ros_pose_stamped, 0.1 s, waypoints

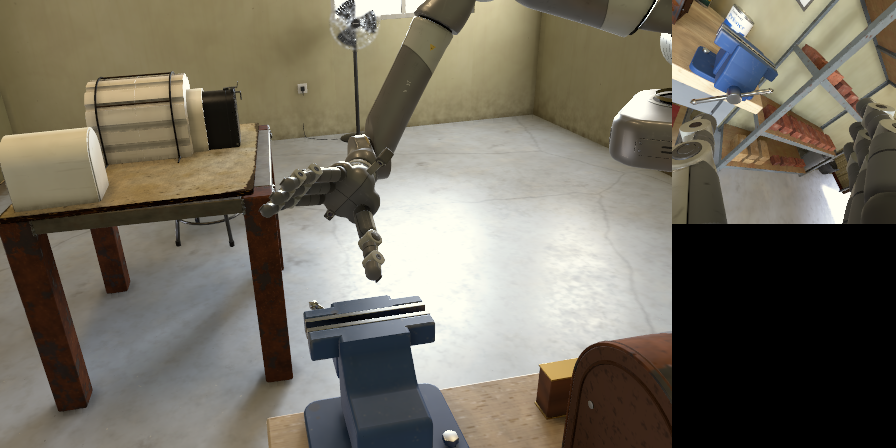R 463 569 1031, -32 94 -10, 69 31 66, 152, tips 0 -92 176, 30 90 178, 0 90 178, -30 90 178. Camera -6 1179 1388, 54 -73 -41, -82 -57 -6
pose: {position: {x: 0.4633, y: 0.5686, z: 1.0314}, orientation: {x: -0.192, y: -0.718, z: -0.556, w: 0.372}}
gripper: {position: 0.1523}
thumb: {thumb_x: 0.0000, thumb_y: -0.0924, thumb_z: 0.1760}
index: {index_x: 0.0303, index_y: 0.0903, index_z: 0.1782}
middle: {middle_x: 0.0000, middle_y: 0.0903, middle_z: 0.1782}
ring: {ring_x: -0.0303, ring_y: 0.0903, ring_z: 0.1782}

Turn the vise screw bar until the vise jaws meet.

pose: {position: {x: 0.4646, y: 0.5782, z: 1.0234}, orientation: {x: -0.199, y: -0.693, z: -0.579, w: 0.381}}
thumb: {thumb_x: 0.0000, thumb_y: -0.0923, thumb_z: 0.1761}
index: {index_x: 0.0303, index_y: 0.0901, index_z: 0.1782}
middle: {middle_x: 0.0000, middle_y: 0.0901, middle_z: 0.1782}
ring: {ring_x: -0.0303, ring_y: 0.0901, ring_z: 0.1782}
